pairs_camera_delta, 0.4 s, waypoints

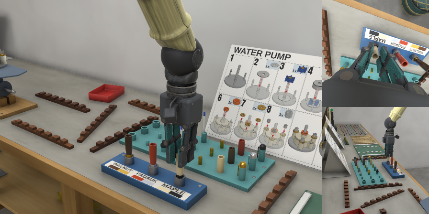R 44 108 839, 0 93 37, -79 -22 57, 19. Base. Camera 509, 0 -93 -37

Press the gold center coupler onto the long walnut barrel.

position x=+0 y=-45 z=+4 rotation rx=-0.4 ry=+0.2 rz=-0.2 grip=+13 | base forward=+0 left=+0 turn_left=+0.0
